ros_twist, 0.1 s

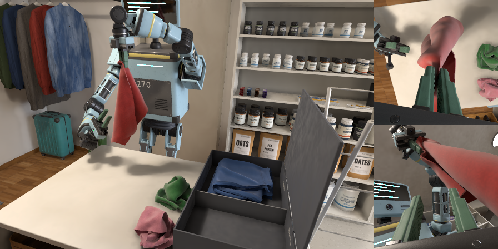R 461 -62 1073, -8 58 81, 48 74 -48, 36. L 464 53 1327, -9 3 -100, 33 94 -1, 6. Base. Camera 1453 667 1467, -90 -28 -35, -31 95 4

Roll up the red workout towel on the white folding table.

right_twist: {linear: {x: -0.028, y: 0.028, z: 0.001}, angular: {x: 0.11, y: 0.31, z: 0.26}}
right_gripper: {position: 0.037}
left_twist: {linear: {x: 0.000, y: 0.000, z: 0.005}, angular: {x: -0.04, y: 0.00, z: 0.25}}
left_gripper: {position: 0.004}
cmd_vel: {linear: {x: 0.000, y: 0.000}, angular: {z: 0.00}}
